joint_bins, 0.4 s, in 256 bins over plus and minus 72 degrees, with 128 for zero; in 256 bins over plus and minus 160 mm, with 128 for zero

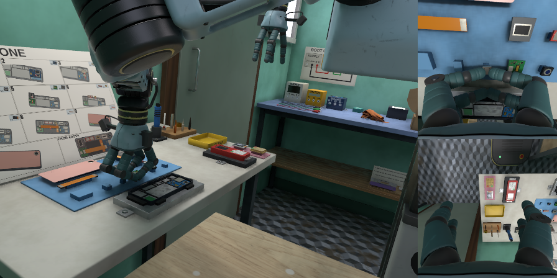R joints -9 126 16 130 122 -72 -47, 355 -270 1122, 0 0 -100, 0 100 0, 112, tips 19 -66 131, 19 66 131, -19 66 131, -19 -66 131. L joints 53 46 -81 96 -117 75 -36, 446 199 831, 0 0 -100, 4 -100 0, 3, tips 19 9 109, 19 -10 109, -19 -6 107, -19 6 108. Torso joints 775. Base. Camera -9 659 1119, 49 -83 -26, -84 -53 11

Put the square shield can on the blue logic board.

128 128 128 128 128 128 128 255 128 128 128 128 128 128 128 128 128 128 128 128 126 131 127 146 123 133 142 0 128 128 128 128 128 128 128 128 128 128 128 128 128 128 128 128
